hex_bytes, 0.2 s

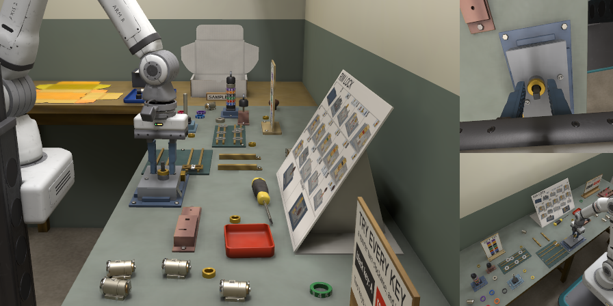R -149 390 1162, 0 100 0, -100 0 9, 31. Base. Camera 452, 0 29 96, 100 0 0

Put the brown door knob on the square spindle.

7FD807764800800800A31800800800
